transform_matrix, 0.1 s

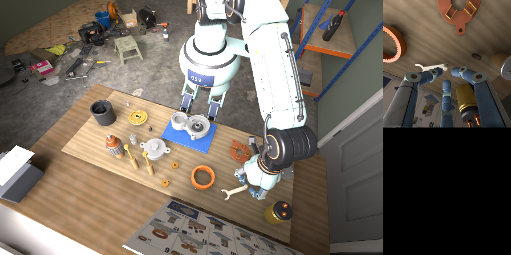R 533 332 869, 0 0 -100, -1 100 0, 21, tips 0 -19 147, 16 9 146, -16 9 146. Base. Camera 782 206 1438, -54 -17 -82, -36 93 4
matrix: -1.000 -0.009 -0.001 0.533 -0.009 1.000 0.000 0.332 0.001 0.000 -1.000 0.869; gripper: 0.021; thumb: 0.000 -0.019 0.147; index: 0.016 0.009 0.146; middle: -0.016 0.009 0.146
base: 0.000 0.000 0.000

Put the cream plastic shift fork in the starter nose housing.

matrix: -1.000 -0.009 -0.001 0.533 -0.009 1.000 0.001 0.330 0.001 0.001 -1.000 0.861; gripper: 0.022; thumb: 0.000 -0.019 0.146; middle: -0.017 0.009 0.147
